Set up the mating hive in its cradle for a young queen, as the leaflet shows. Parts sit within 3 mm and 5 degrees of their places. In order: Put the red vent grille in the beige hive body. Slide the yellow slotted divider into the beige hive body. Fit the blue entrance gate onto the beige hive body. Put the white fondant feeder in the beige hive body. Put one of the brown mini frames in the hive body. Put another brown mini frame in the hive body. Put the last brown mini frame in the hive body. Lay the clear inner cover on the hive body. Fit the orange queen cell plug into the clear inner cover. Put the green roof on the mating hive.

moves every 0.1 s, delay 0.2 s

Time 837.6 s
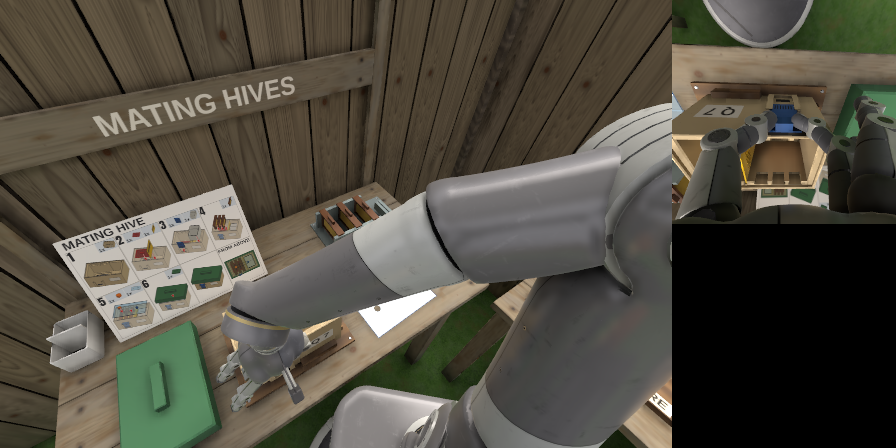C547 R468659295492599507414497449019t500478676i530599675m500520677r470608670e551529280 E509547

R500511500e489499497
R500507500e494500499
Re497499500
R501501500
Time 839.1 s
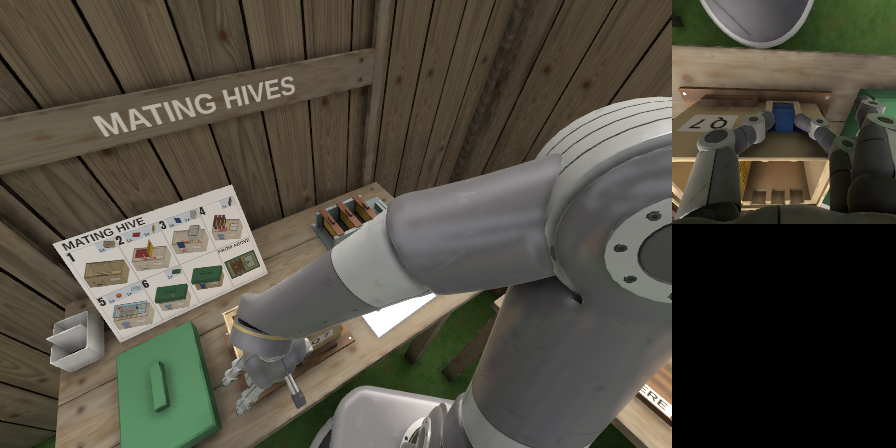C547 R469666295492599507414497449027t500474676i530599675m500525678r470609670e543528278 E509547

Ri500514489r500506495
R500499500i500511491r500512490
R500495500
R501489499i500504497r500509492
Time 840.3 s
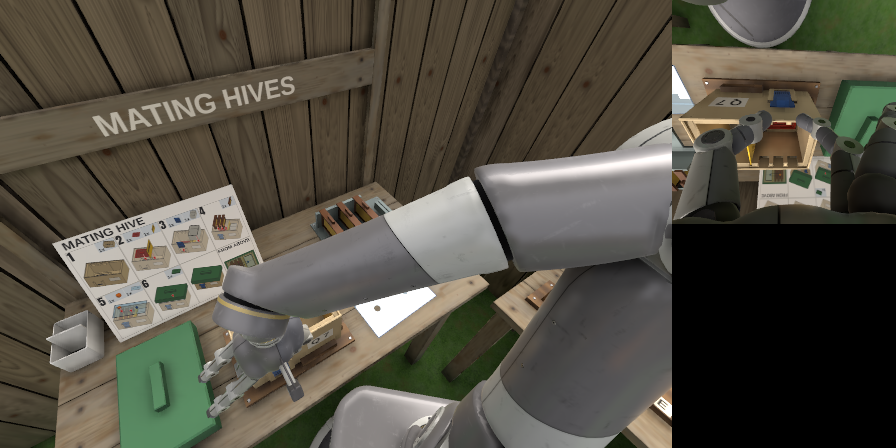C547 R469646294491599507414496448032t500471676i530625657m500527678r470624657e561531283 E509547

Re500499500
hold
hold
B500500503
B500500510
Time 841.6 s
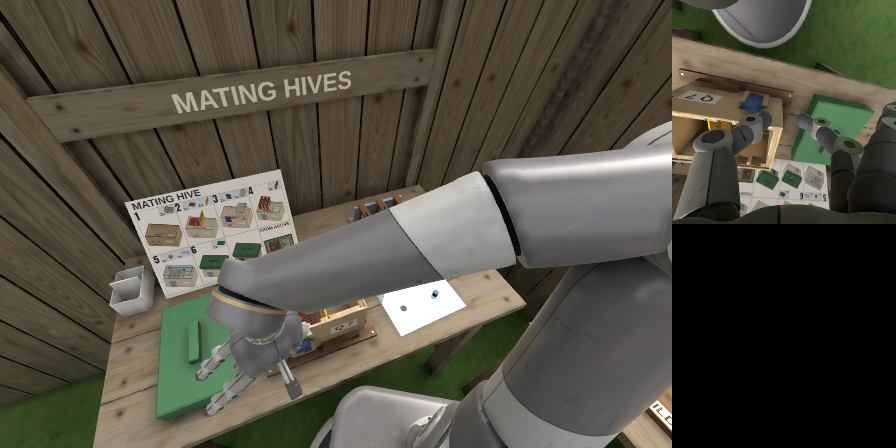C547 R469644294492599506414497449032t500471676i530625657m500527678r470624657e564532283 E509547

B499500577
B499500578
B499500577
B499500576
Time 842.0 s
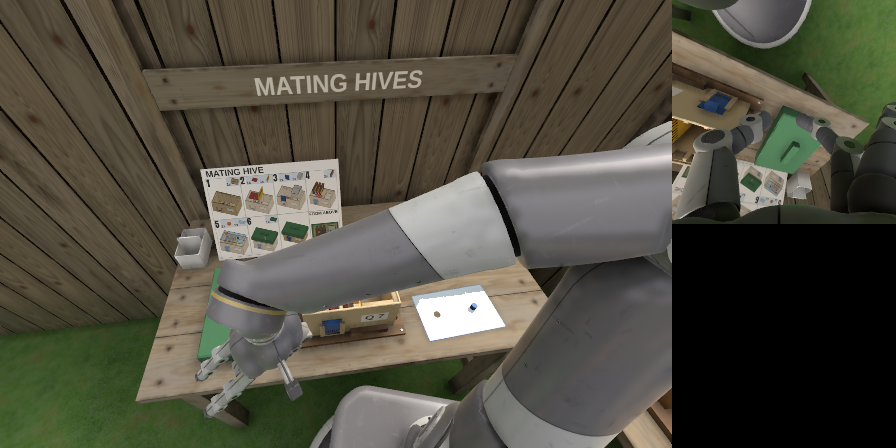C547 R469644294492599507414497449032t500471676i530625657m500527678r470624657e565531283 E509547

B499500572
B499501566
B499501560
B499501552
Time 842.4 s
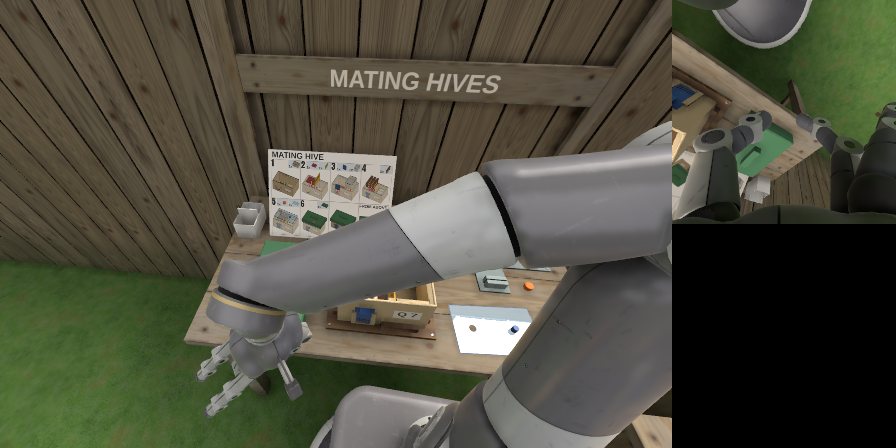C547 R469644294492599507414497449032t500471676i530625657m500527678r470624657e564531283 E509547

B499501543
B499501534
B499501524
R500500501 B499501513
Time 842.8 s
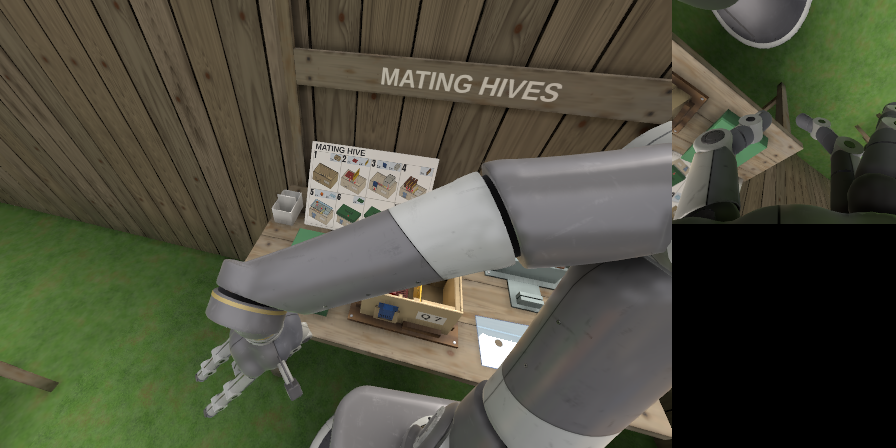C547 R469644294492599507414497449032t500471676i530625657m500527678r470624657e564531283 E509547

R501500501 B499501508
B501501515
B503501531
R499500500 B504501546
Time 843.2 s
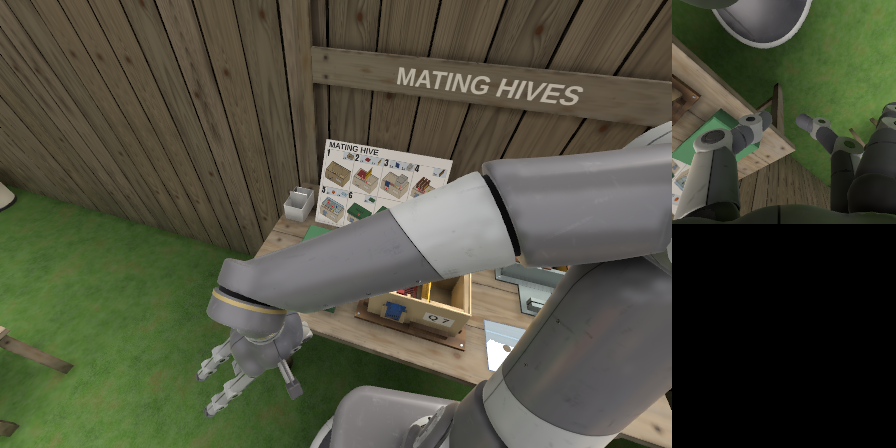C547 R469644294492599507414497449032t500471676i530625657m500527678r470624657e563532283 E509547

B505501556
B506501562
B505501562
B505501556
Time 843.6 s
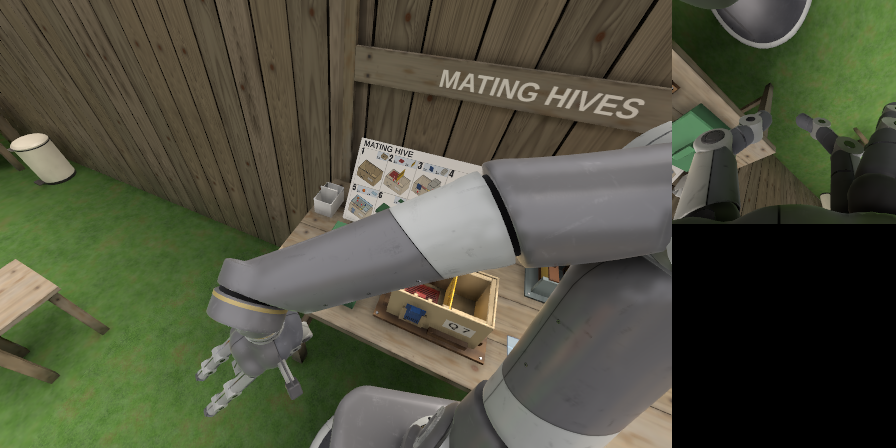C547 R469644294492599507414497449032t500471676i530625657m500527678r470624657e564532283 E509547

B504501548
B502501535
B501501518
hold
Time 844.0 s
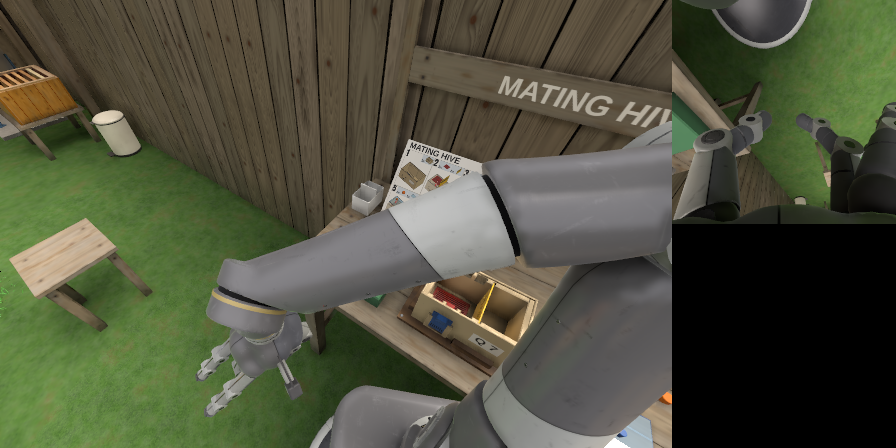C547 R469644294492599507414497449032t500471676i530625657m500527678r470624657e564531283 E509547

hold
hold
hold
hold
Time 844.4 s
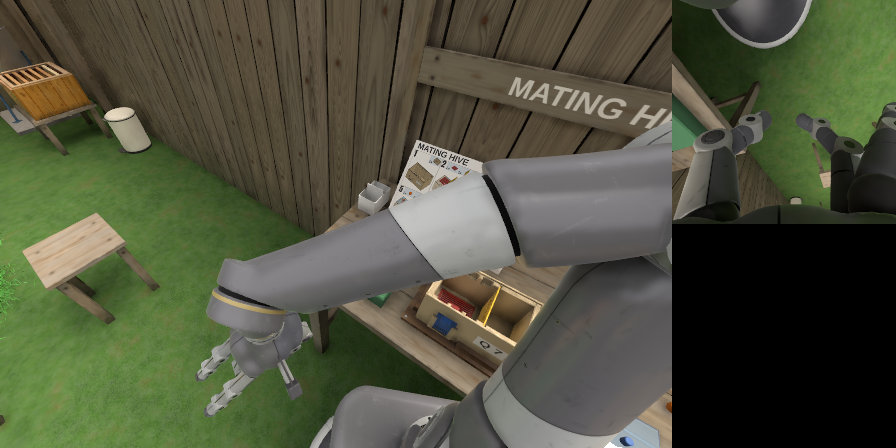C547 R469644294492599507414497449032t500471676i530625657m500527678r470624657e563531283 E509547

R500499501 B500500500
R502495504500501500500t500505500m500496500
R505491510500503500500
R511490525499508500500m500496500
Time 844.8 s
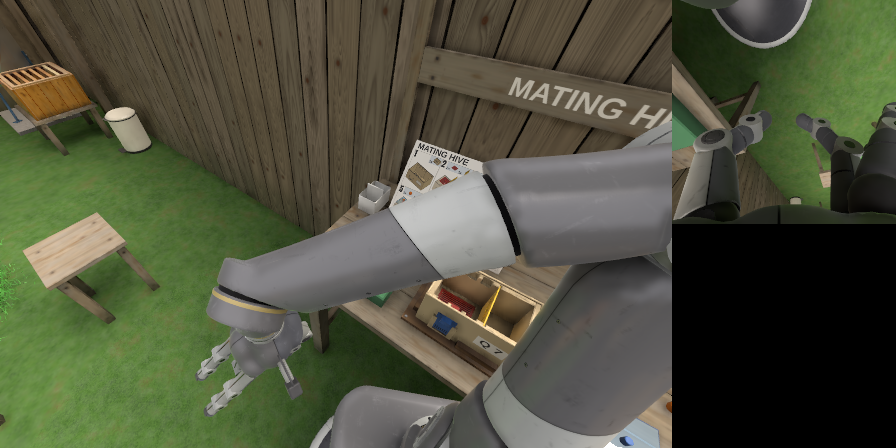C547 R469643294492599507414497449032t500471676i530625657m500527678r470624657e563532284 E509547

R516491539499512500500t500505500m500496500
R521495550498516500500m500496500
R523498556498520500500t500502499m500497499r500499501e502499494
R524500558498524499500t500501500m500498500r500501500e495496493
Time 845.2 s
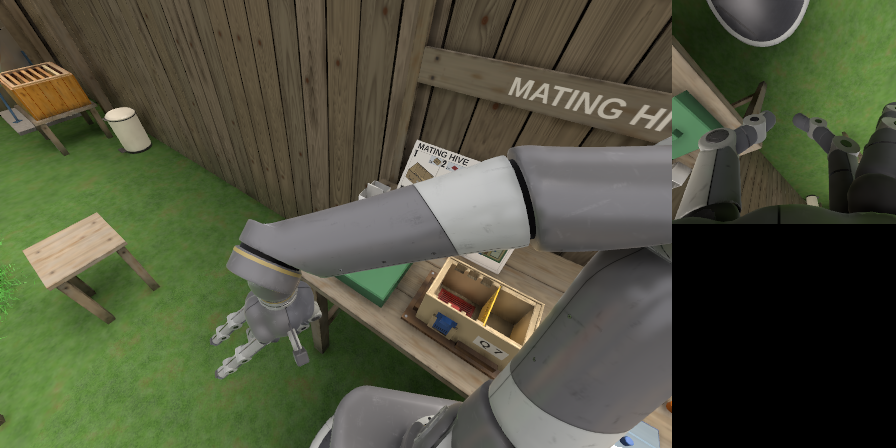C547 R474639307493600506408495461021t500477676i530625657m500522678r470625657e569533284 E509547

R524501558499527499500t500503499m500496499r500499501e490496497
R524503558499529500500t500506498i500496503m500491497r500494505e488497502
R524504558498530501500t500501500i500499500m500499500r500499500
R524504557498532502500t500503499i500498502m500496499r500501499
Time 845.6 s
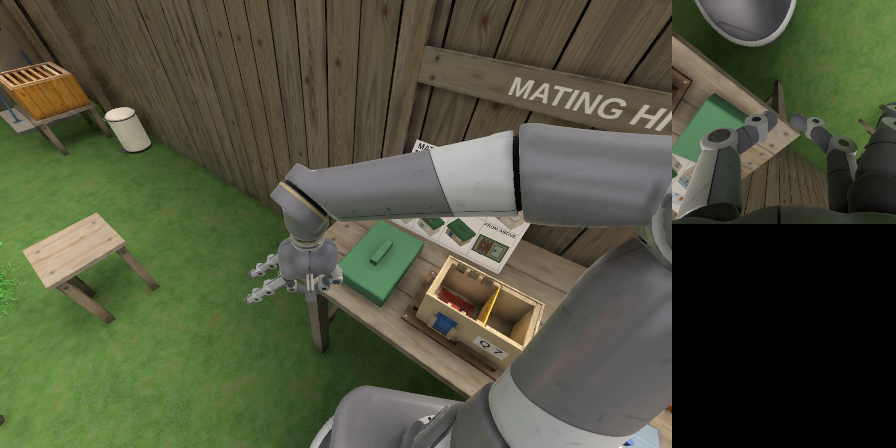C547 R485639333495600504400495498015t500480675i530624657m500518677r470623658e568533283 E509547

R523504556499532502500t500497501i500503497m500505502r500505496
R523504554499532501500
R522505553499533502500r500505496e501512525
R521505553500533502500t500498501i500503497r500504496e503514526
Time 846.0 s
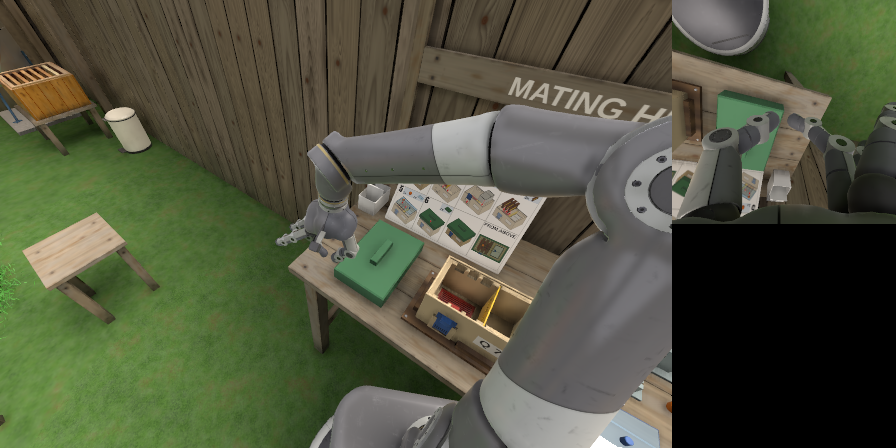C547 R495641358494600503411494545012t500481675i530623659m500516677r470620661e565534290 E509547

R522504552500532502500i500503497
R521504552501532503500i500503497r500503497
R521504552501533503500r500505496
R522504553501533503500i500503497
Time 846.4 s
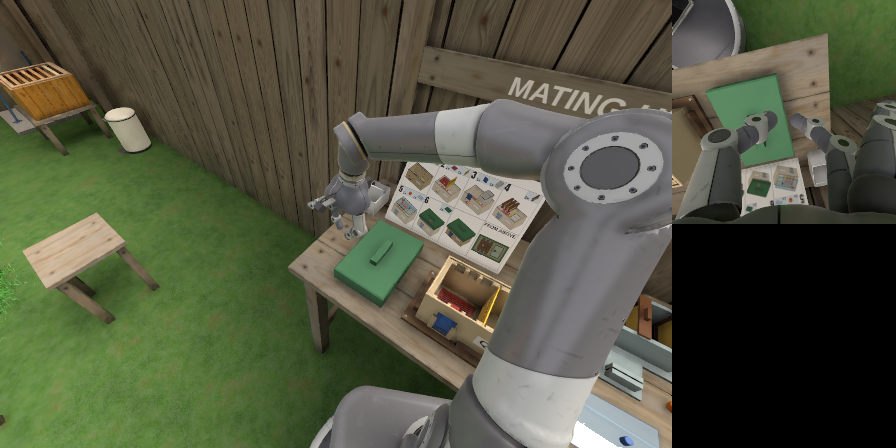C547 R505643381493600504444493582017t500479676i530619662m500519678r470621660e565541302 E509547

R521505554501532503500i500503497r500502498e499520527
R522505556502532502500i500503497e498523528
R523506557502532502500i500504497
R522506558502530503500
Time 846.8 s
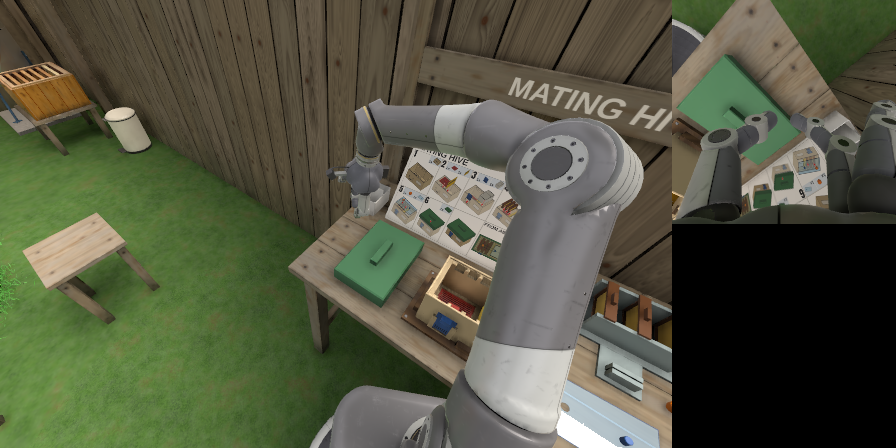C547 R515646404491599508491491599017t500479676i530617664m500519678r470625657e565549313 E509547

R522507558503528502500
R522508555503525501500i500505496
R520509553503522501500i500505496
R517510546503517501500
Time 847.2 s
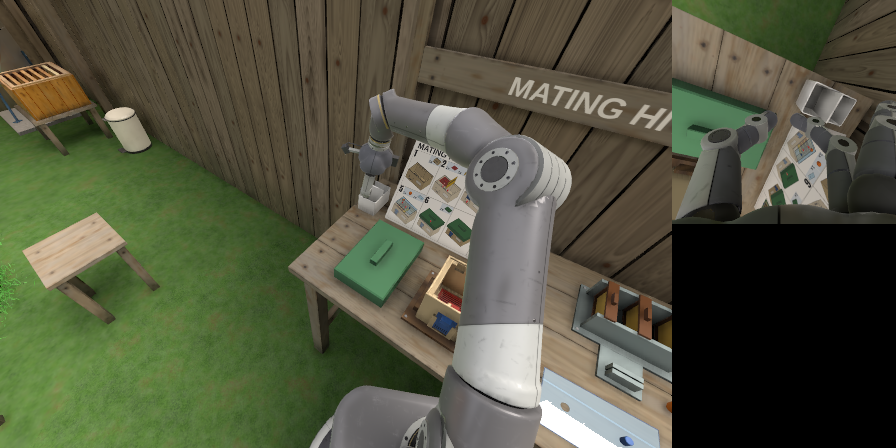C547 R525648430493599513535490593017t500479676i530620661m500519678r470625657e561561327 E509547

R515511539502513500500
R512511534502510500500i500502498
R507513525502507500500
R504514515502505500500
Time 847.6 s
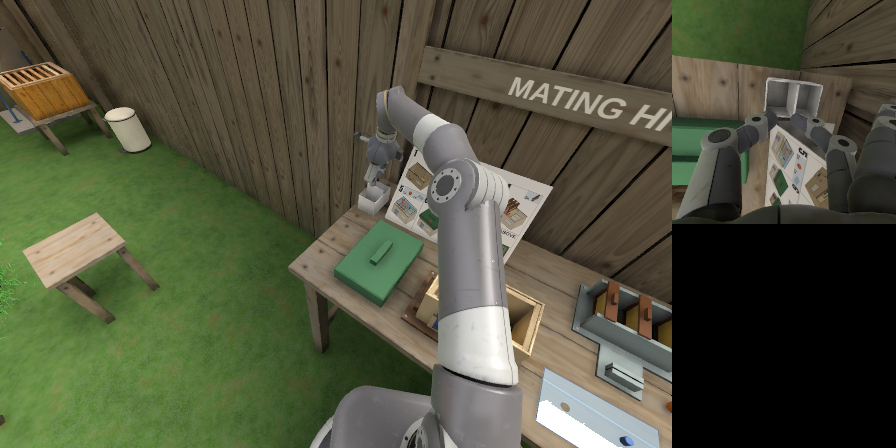C547 R533653449495599516557489582017t500479676i530623659m500519678r470625657e554579339 E509547

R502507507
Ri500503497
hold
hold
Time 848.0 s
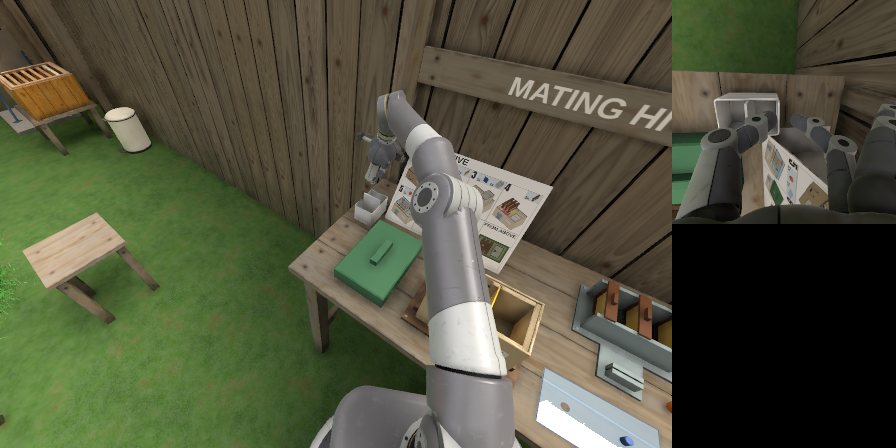C547 R535657455496598518562488578017t500479676i530623659m500519678r470625657e549590344 E509547

R500500500
R500499500
R500494499499500499500
R498488496498500497500
R494487487495500494500
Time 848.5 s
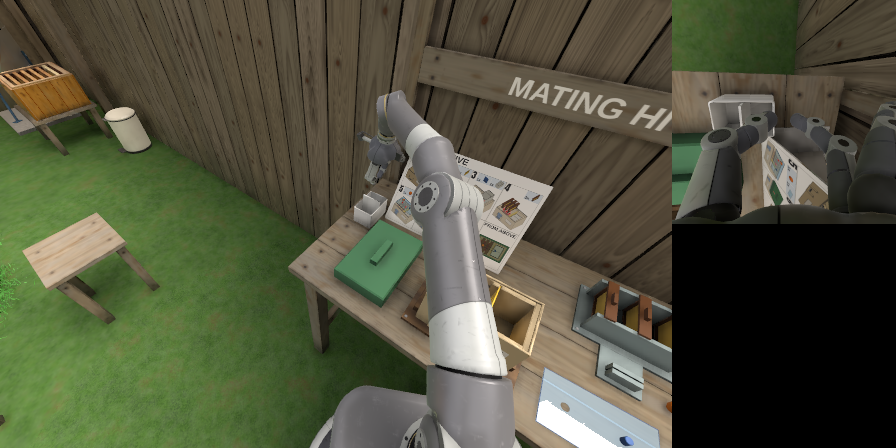C547 R535657455496598518561488578017t500479676i530622659m500519678r470625657e549589344 E509547

R490489477493500491500
R488499469491500488500
R488508467490500488500
R490513475492499491500
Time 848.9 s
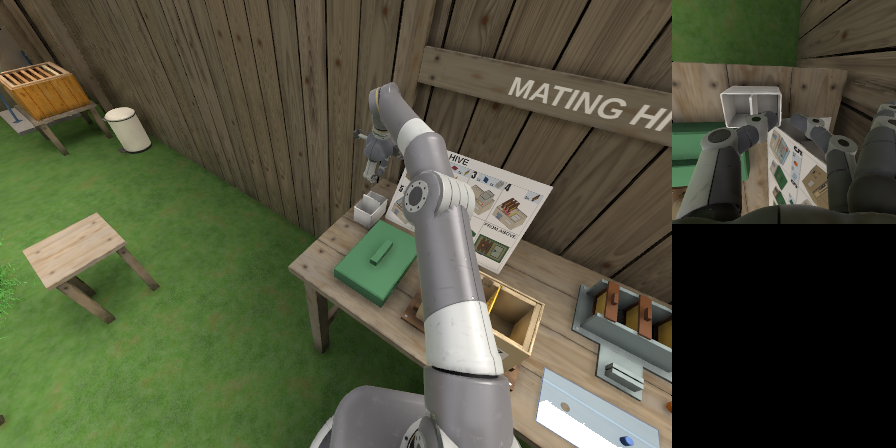C547 R533652449504599512560488579017t500479676i530622659m500519678r470625657e544587343 E509547

R495512485496500495500
R498507493498500498500
hold
hold
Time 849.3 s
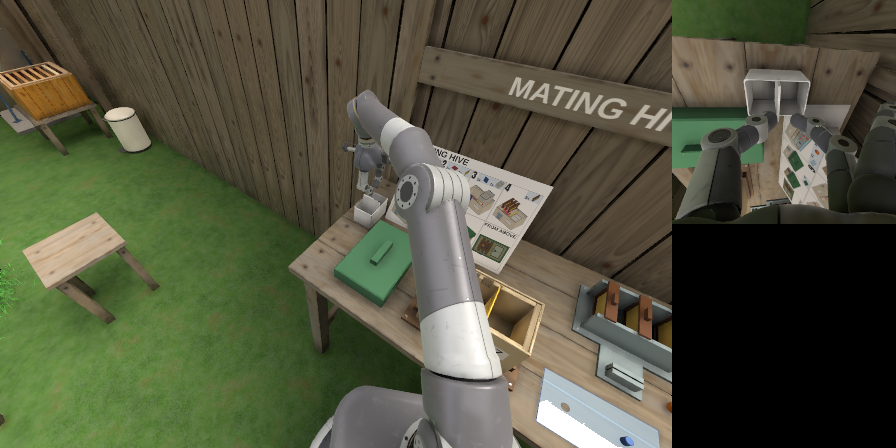C547 R530656438518598502559488580017t500479676i530622659m500519678r470625657e540581341 E509547

hold
R501506499
R500513499
R500519500
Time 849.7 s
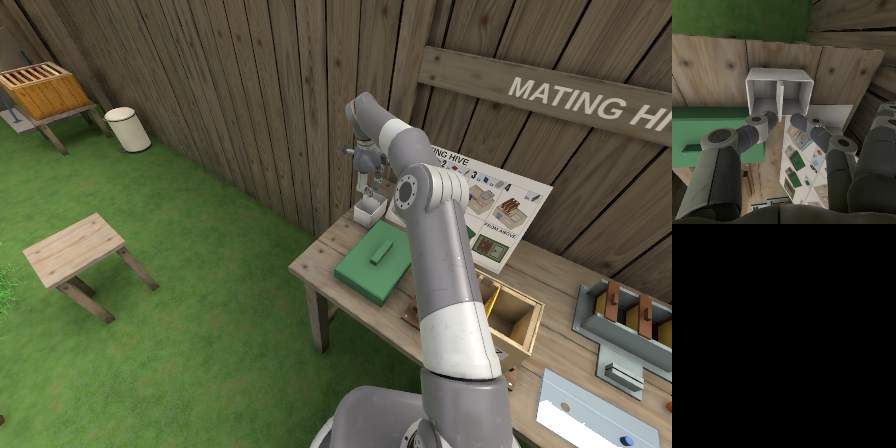C547 R529657438518598501558488580017t500479676i530622659m500519678r470625657e539582341 E509547

R500520500
R500517500
R500511500
R500505500
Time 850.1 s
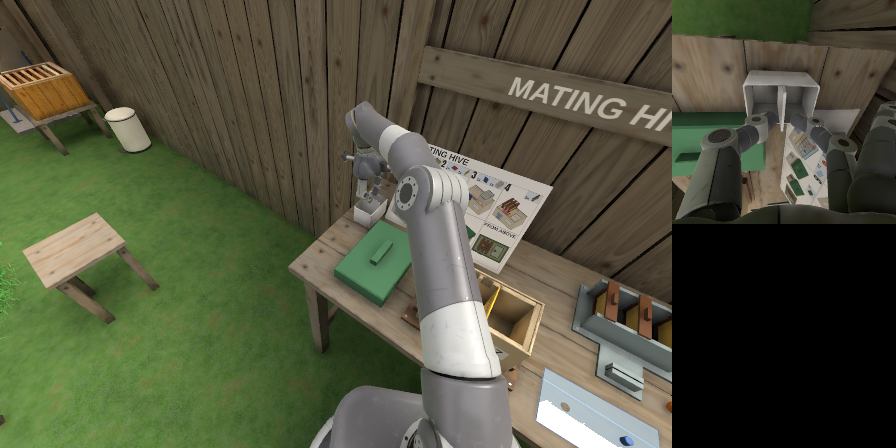C547 R530664438518598501558488580017t500479676i530622659m500519678r470625657e540583342 E509547

hold
R500500500
hold
Rt500504500i500502498m500497500
Rt500505500m500496500
Rm500496500
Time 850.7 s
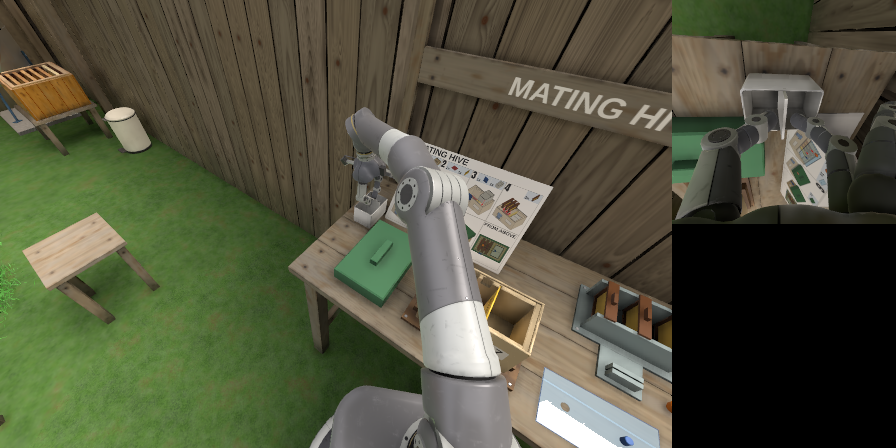C547 R530667438518598501558488580017t500479676i530622659m500519678r470625657e541584342 E509547

Rt500505500m500496500
Rt500505500m500496500
Rt500505500m500496500
Rt500505500m500496500
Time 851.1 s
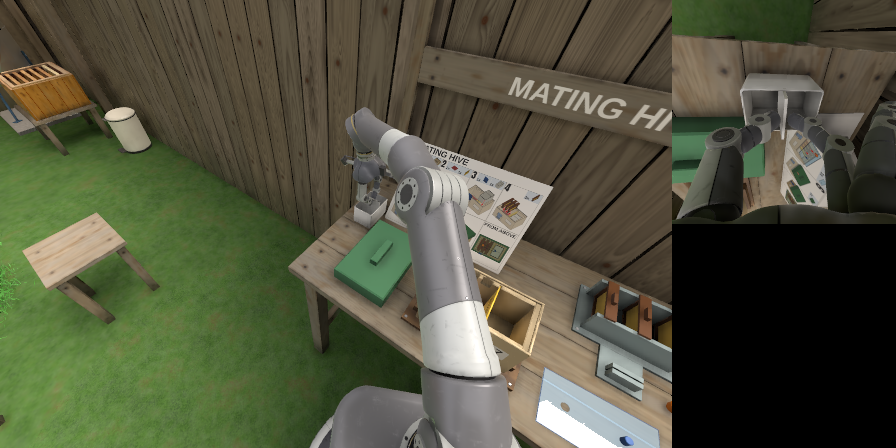C547 R530667438518598501558488580008t500484676i530621660m500515678r470625657e541584342 E509547

Rt500502500m500496500
Rt500503499m500495498r500499501
Rt500507496i500499501m500488494r500493506
R500499500t500511495i500495504m500483492r500493506
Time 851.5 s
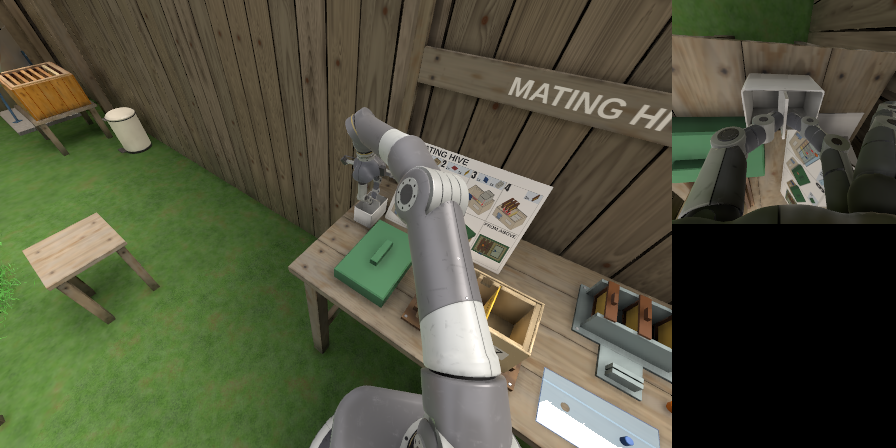C547 R530667438518598501558488580001t500487676i530621660m500512679r470625657e541584342 E509547

R500494500i500492506r500492506
R500487499i500491506r500492506
R498476494501498501500i500492506r500492506
R497466488501497502500i500492505r500492505
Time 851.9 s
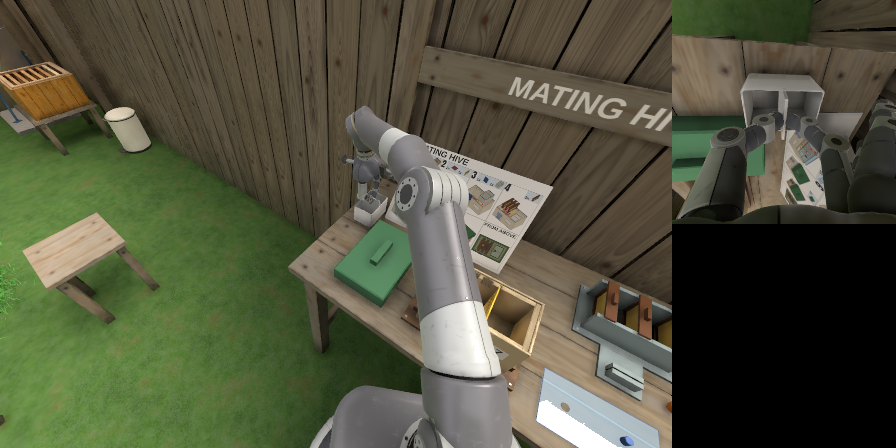C547 R530666438518598501558488580000t500488675i530615665m500510677r470616664e540584342 E509547

R503460476501497502500i500492505r500492505
R510463465501497501500i500496503r500492505
R520469459500500500500i500495503r500492505
R527475456498502499500i500498501r500493504e522459464
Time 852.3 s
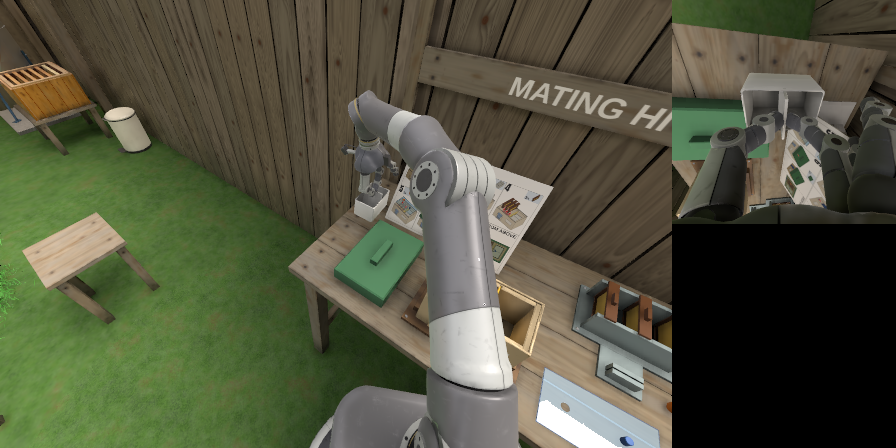C547 R530651430516599504555488583000t500488675i530605672m500510677r470607670e544571335 E509547

R531480456498503499500i500502498
R532480456498503499500
R531480455
R530480455r500498501
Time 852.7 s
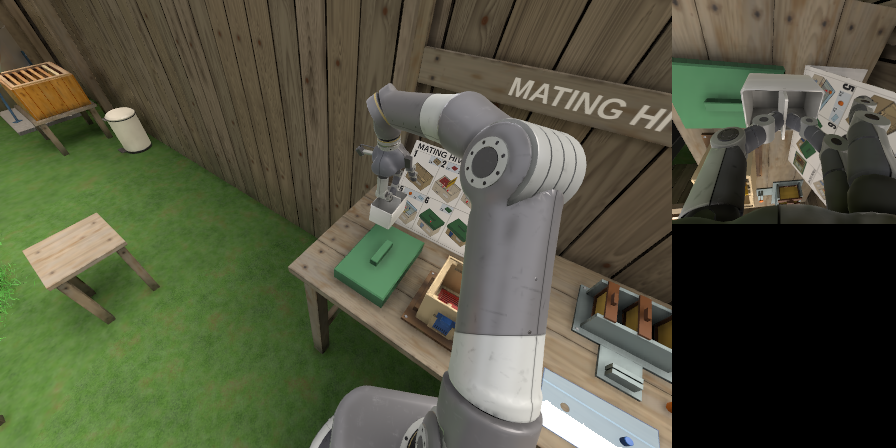C547 R542641411517598503557487581000t500488675i530599676m500510677r470599675e553551318 E509547

R531481454
R531482453499501499500
R531483454
R531485454498501500500
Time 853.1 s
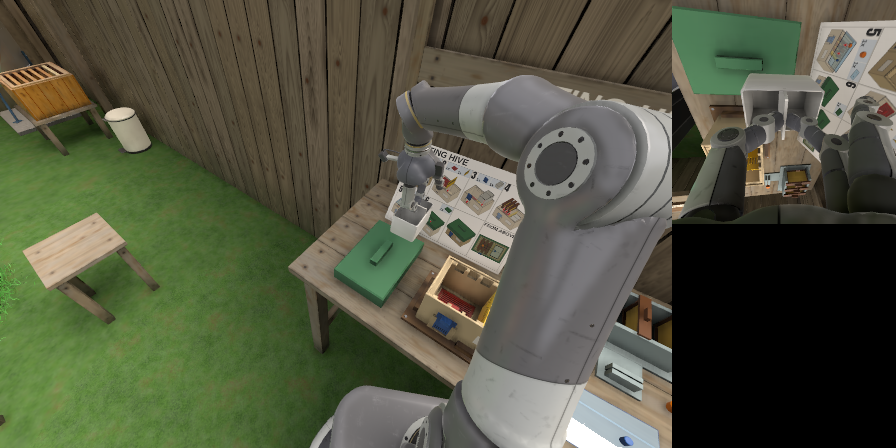C547 R556633391518598503558487581000t500488675i530601675m500510677r470598676e557537298 E509547

R532487453
R533490454
R533492453
R533495453
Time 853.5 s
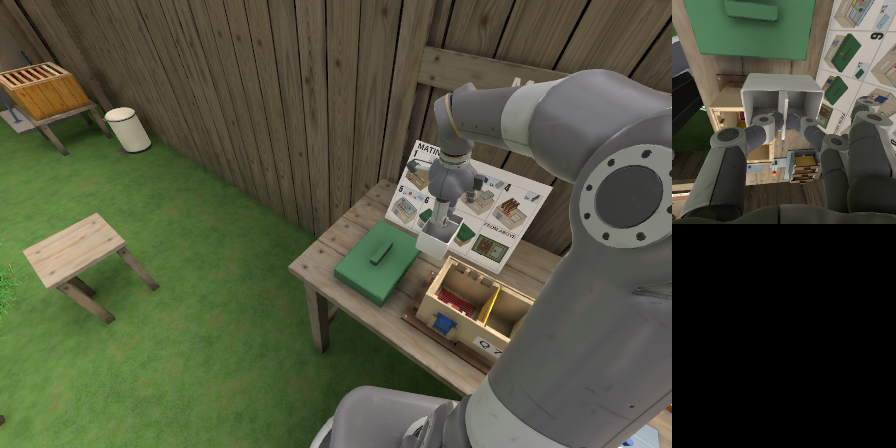C547 R569627370518598502558488580000t500488675i530601675m500510677r470597676e553528278 E509547

R533499453
R533502453
R533504453
R532505453
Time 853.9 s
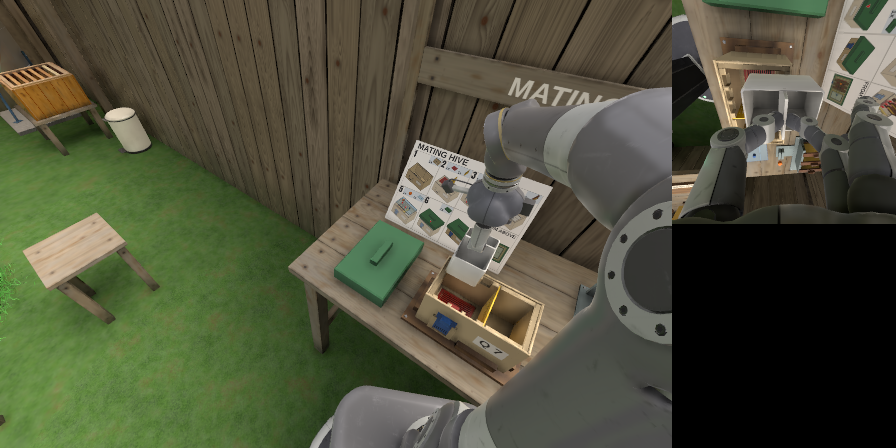C547 R584625350518598502558488580000t500488675i530601674m500510677r470597676e545525261 E509547

R530507457500500500500
R527508461
R520506471
R513504481
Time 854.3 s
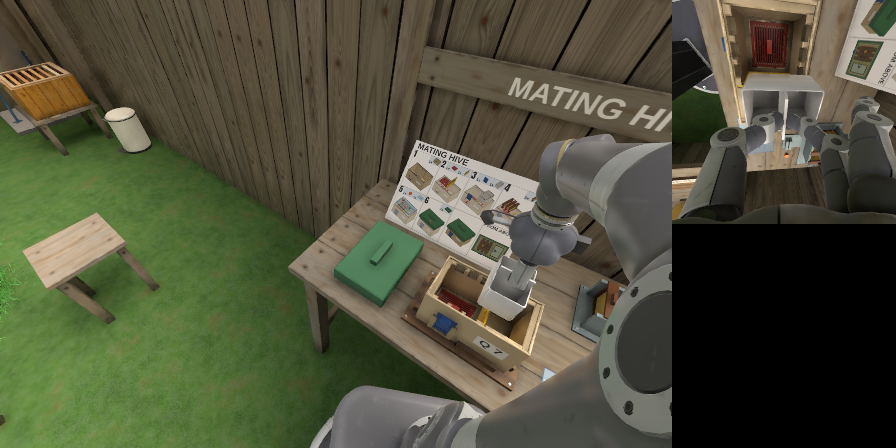C547 R598628330517598502558488580000t500488675i530601674m500510677r470597676e537524251 E509547

R507502491
hold
hold
hold
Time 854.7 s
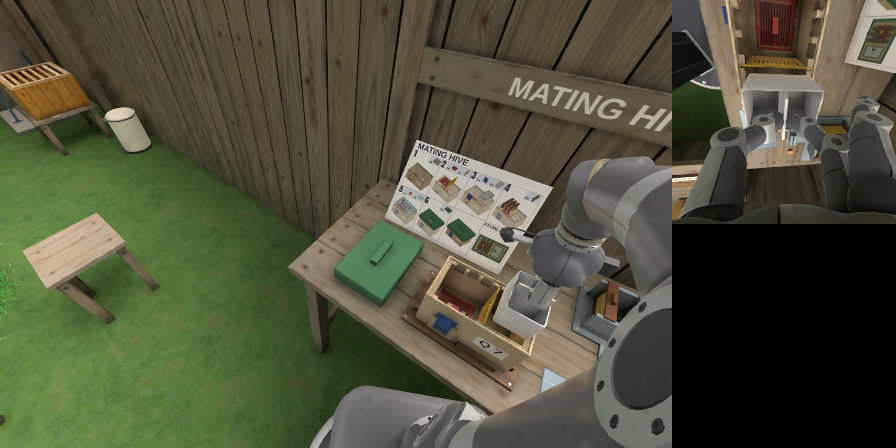C547 R603630323517598502558488580000t500488675i530601674m500510677r470597676e535524249 E509547

R498502500
R496504499499501500500
R496505499
R498506499
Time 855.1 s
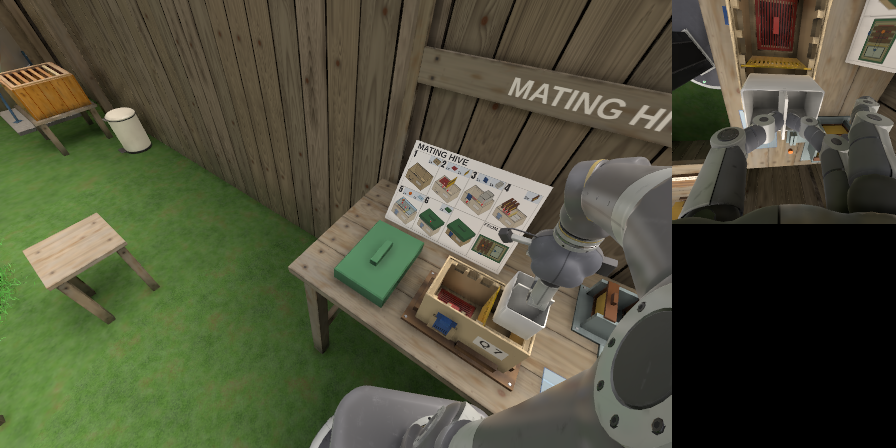C547 R603630323518598501559488580000t500488675i530601674m500510677r470597676e535524249 E509547

R499508500
R500511500
R500518500
R500524500
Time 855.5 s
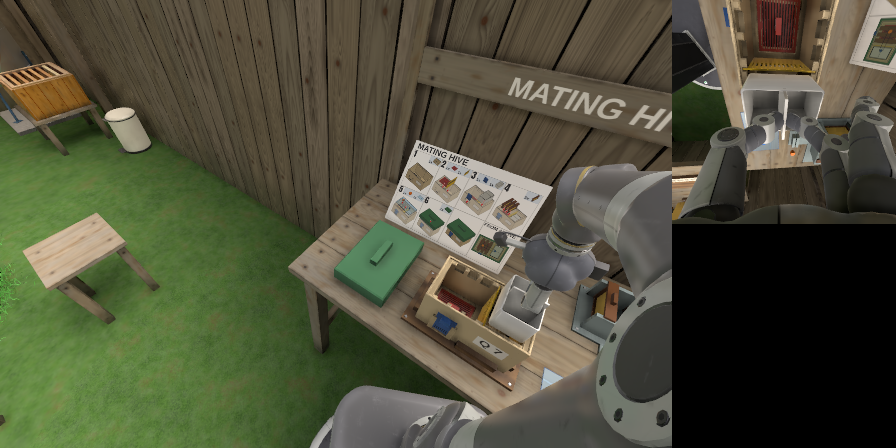C547 R602634322518598501559489580000t500488675i530601674m500510677r470597676e536524250 E509547

R500528500
R500531500
R500532500
R500531499
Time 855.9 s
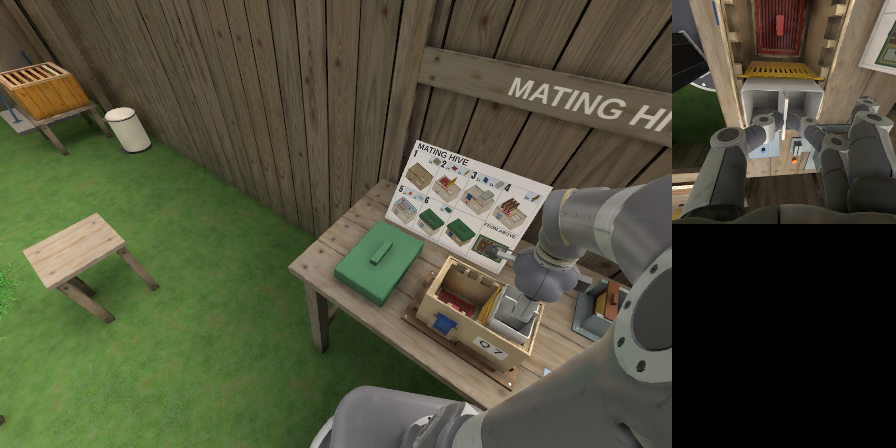C547 R602645322518598500559489580000t500488675i530601674m500510677r470597676e540524253 E509547

R500525500
R499520500
R499514500
R500509500
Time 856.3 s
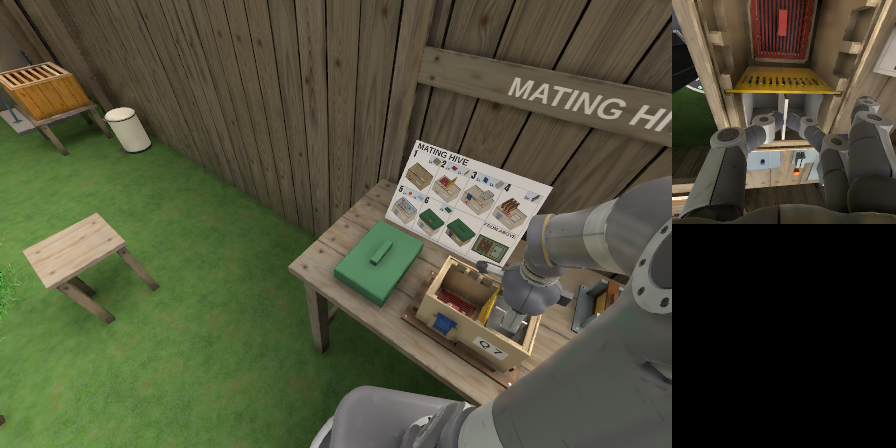C547 R602658322518598500559489580000t500488675i530601674m500510677r470597676e547525260 E509547

R500505499
hold
hold
Rt500508497i500503499m500488495
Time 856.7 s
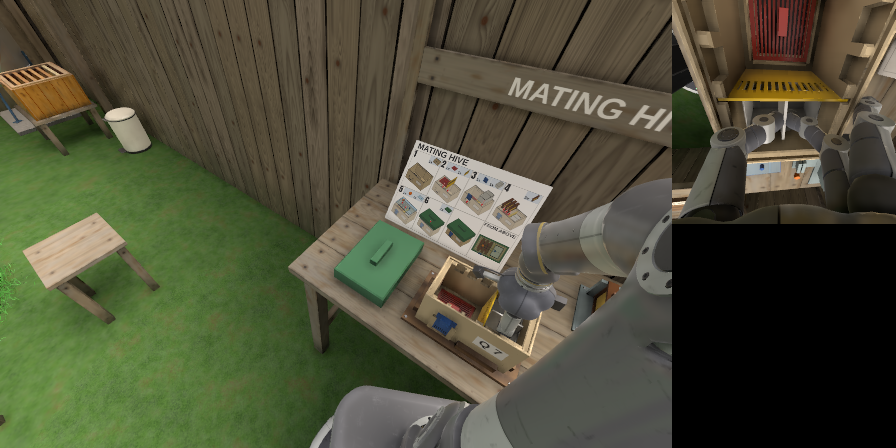C547 R602661322518598501559488580000t500488675i530603673m500510677r470597676e550525262 E509547

R500500500t500503499i500501499m500496499
Rt500499500i500499500m500501500
Rt500498500i500498502m500502500
Rt500496500i500497502m500503500
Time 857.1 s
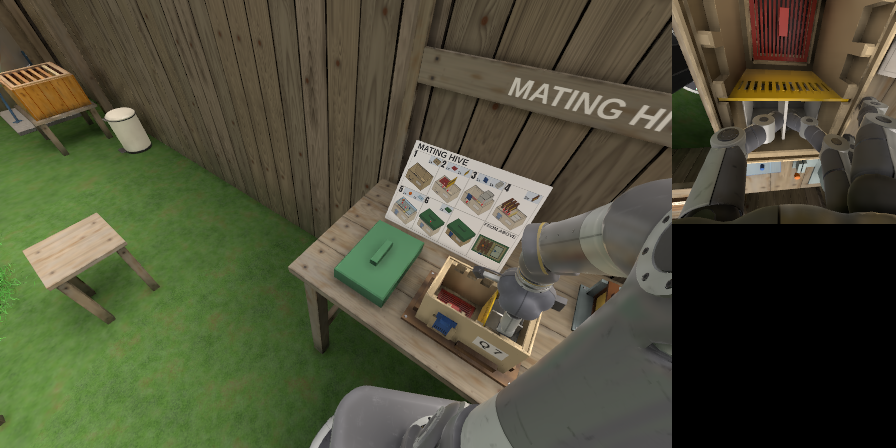C547 R602661322518598501559489580000t500488676i530604673m500511678r470597676e550525262 E509547

Rt500496500i500497502m500504500
Rt500492500i500511493m500507500r500513492
Ri500514491m500505500r500517490
R500500500i500518487r500516490
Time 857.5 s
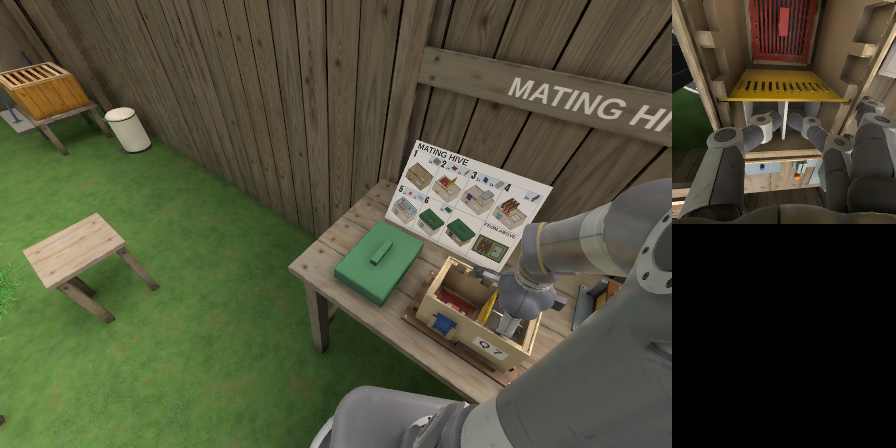C547 R602661322518598501559489580007t500484676i530601674m500515678r470598675e550525262 E509547

Rr500515489
R500499500i500509492r500511491
R500492500r500508493
R500484500i500504496r500504496
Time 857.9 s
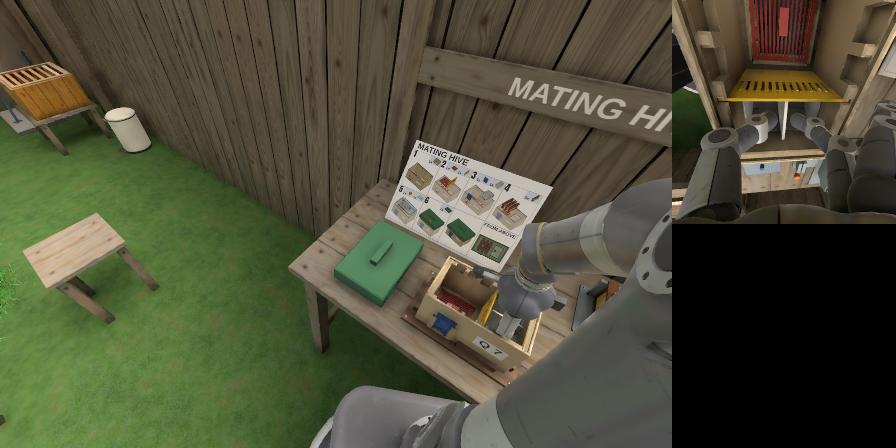C547 R602661322518598501559489580017t500479676i530620661m500519678r470618662e550525262 E509547

R501473500500499501500i500503497r500502498
R505465501500497501500
R519470504500493501500i500503497
R534481506500487501500i500503497
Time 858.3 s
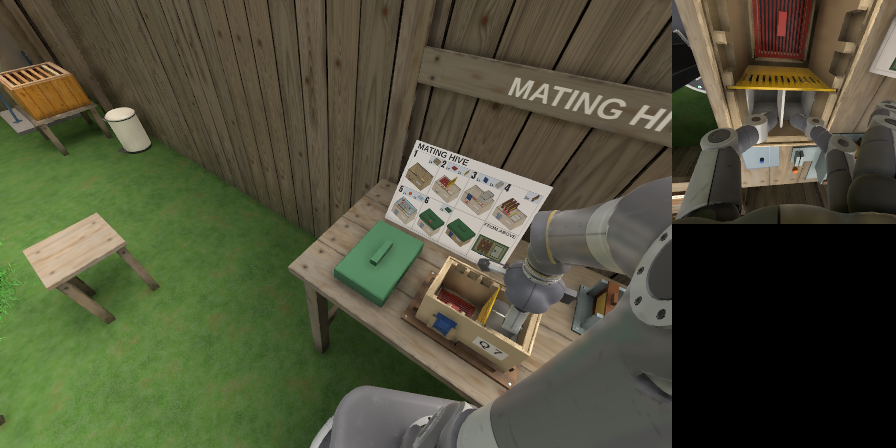C547 R602652322517599501558489581017t500478676i530619662m500519678r470624657e546524258 E509547

R547491509500480502500i500506495r500501500
R552496510500475502500
R552498510501471502500i500505496
R550500510501469502500i500503497
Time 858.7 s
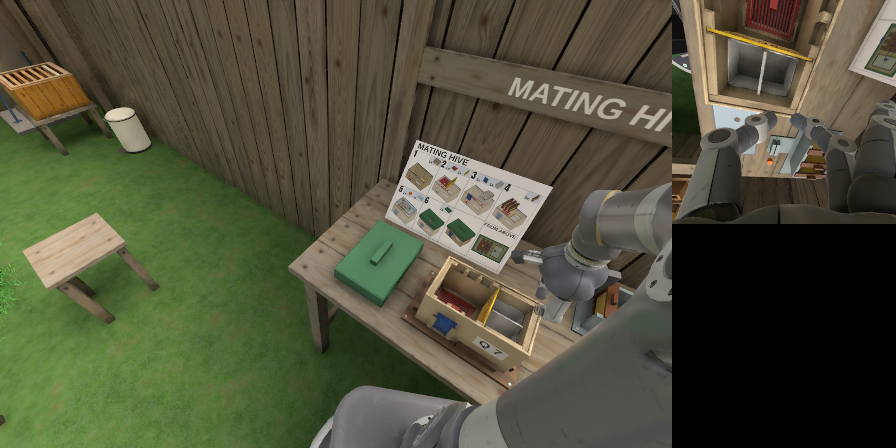C547 R618644326514599505537490592017t500478676i530620661m500519678r470625656e549525259 E509547

R549501509500469502500e542511515
R548502510500468502500
R549503510500467502500
R549504510499467502500
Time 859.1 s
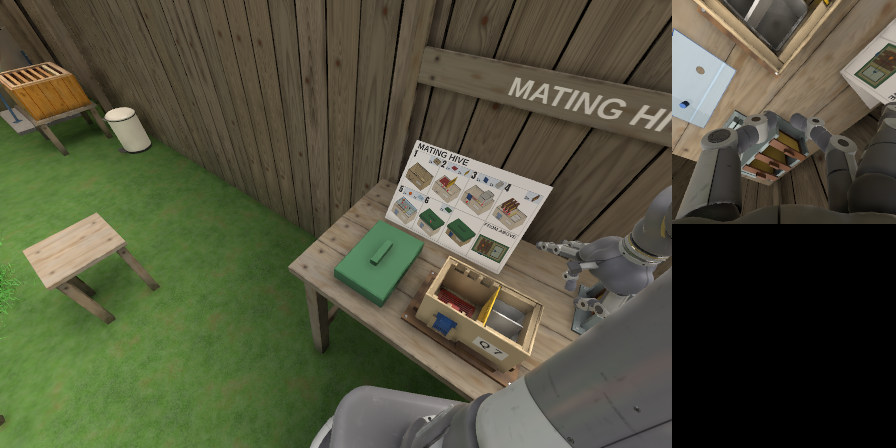C547 R640644330506599510492490599017t500478676i530624657m500519678r470625657e566528268 E509547

R551505511499467501500
R554507512499468501500
R553510511499471501500
R550514511499476501500
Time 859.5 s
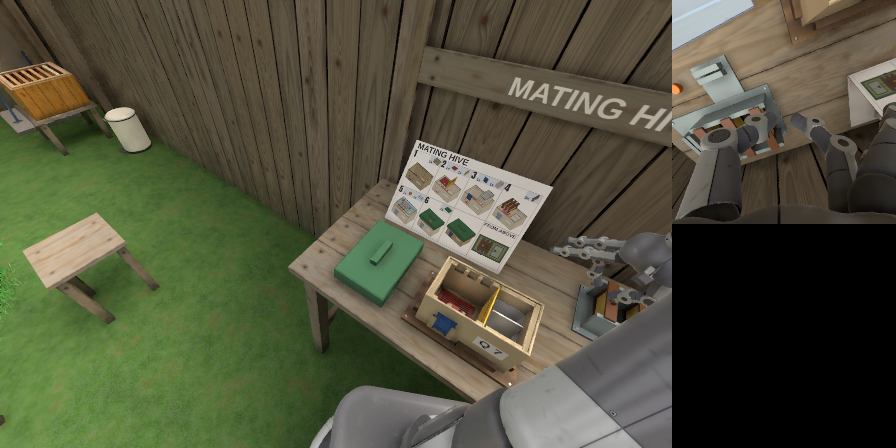C547 R662646335497600509445491583017t500478676i530625657m500519678r470625657e587538275 E509547

R538515508499484500500
R522515505500491499500
R508509503500496499500
R502503501
